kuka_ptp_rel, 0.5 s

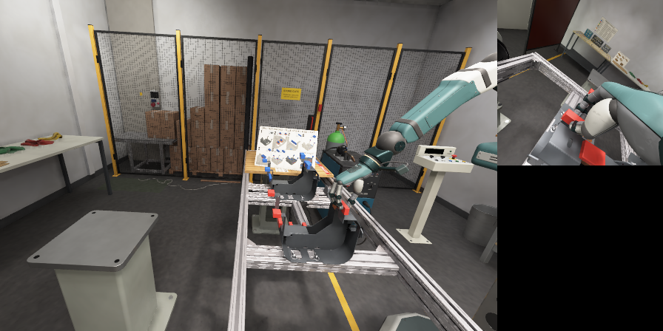R joints -86 63 73 6 10, 84 714 188, -10 4 -99, 20 98 1, 8, tips 15 35 124, 22 58 125, 3 58 125. Torso joints 937. Base. Camera -436 1138 517, 92 -18 -34, -18 -98 5

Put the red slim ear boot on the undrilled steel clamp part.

PTP_REL {A1 0.03, A2 1.13, A3 -0.50, A4 -0.63, A5 -0.03}
GRIP(0.0)
